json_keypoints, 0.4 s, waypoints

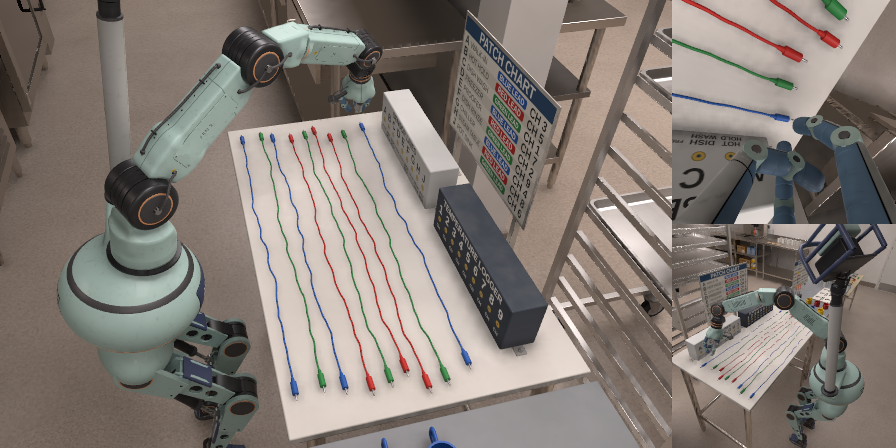R 544 375 97, 4 35 -93, 11 93 36, 29, tips 0 28 102, 17 10 147, -17 10 147. Base. Camera 131 -1050 1037, 18 71 -68, 97 -24 0
{"arm": {"points": [539.1, 333.1, 209.5, 541.4, 352.9, 88.7, 546.6, 398.0, 106.0], "thumb": [0.0, 28.0, 102.2], "index": [16.8, 9.8, 146.8], "middle": [-16.7, 9.8, 146.8]}, "base": [0.0, 0.0, 0.000]}

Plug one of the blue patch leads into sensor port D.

{"arm": {"points": [563.0, 356.1, 150.4, 567.5, 385.4, 31.7, 572.7, 428.4, 52.2], "thumb": [0.0, 28.0, 101.9], "index": [17.1, 10.0, 146.9], "middle": [-17.1, 10.0, 146.9]}}
